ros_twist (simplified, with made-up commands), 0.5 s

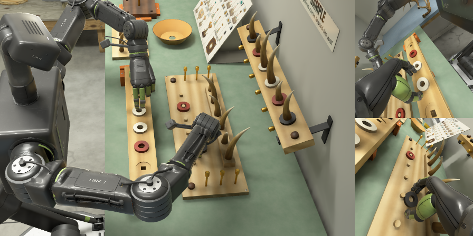R 517 15 17, 0 1 -100, 26 97 1, 54, tips 15 12 124, 23 81 125, 6 81 125, -10 40 66, -21 39 59. L 327 166 106, 0 -1 -100, -8 100 -1, 54, tips 15 -12 125, 24 -81 125, 7 -81 125, -10 -40 66, -22 -39 59. Base. Camera 305 -970 1089, 10 72 -69, 99 -12 2

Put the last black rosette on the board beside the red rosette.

right_twist: {linear: {x: -0.001, y: 0.000, z: 0.000}, angular: {x: 0.00, y: 0.00, z: 0.00}}
right_gripper: {position: 0.040}
right_thumb: {thumb_x: 0.000, thumb_y: 0.015, thumb_z: 0.000}
right_index: {index_x: 0.000, index_y: -0.015, index_z: 0.000}
right_middle: {middle_x: 0.000, middle_y: -0.016, middle_z: 0.000}
right_ring: {ring_x: 0.000, ring_y: 0.000, ring_z: 0.000}
right_little: {little_x: 0.000, little_y: 0.000, little_z: 0.000}
left_twist: {linear: {x: 0.074, y: 0.026, z: -0.022}, angular: {x: -0.01, y: -0.01, z: 0.32}}
left_gripper: {position: 0.054}
left_thumb: {thumb_x: 0.000, thumb_y: 0.000, thumb_z: 0.000}
left_index: {index_x: 0.000, index_y: 0.000, index_z: 0.000}
left_middle: {middle_x: 0.000, middle_y: 0.000, middle_z: 0.000}
left_ring: {ring_x: 0.000, ring_y: 0.000, ring_z: 0.000}
left_little: {little_x: 0.000, little_y: 0.000, little_z: 0.000}
cmd_vel: {linear: {x: 0.000, y: 0.000}, angular: {z: 0.000}}
